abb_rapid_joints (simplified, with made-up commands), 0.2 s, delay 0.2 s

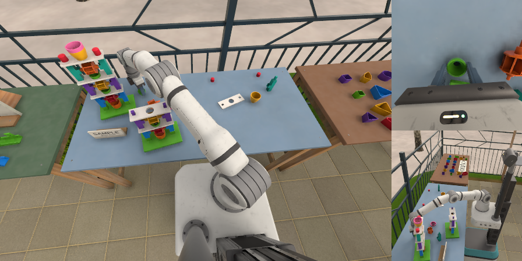R joints -35 70 43 0 67 -88, 669 429 32, 0 1 -100, -84 -55 0, 45. Torso joints 410. Base. Camera -11 145 704, 49 -4 -87, -8 -100 0
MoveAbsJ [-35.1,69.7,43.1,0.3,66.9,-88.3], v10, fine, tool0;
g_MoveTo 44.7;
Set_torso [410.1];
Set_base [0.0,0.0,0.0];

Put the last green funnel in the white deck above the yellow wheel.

MoveAbsJ [-35.1,67.9,43.8,0.4,68.0,-88.3], v80, fine, tool0;
g_MoveTo 36.9;
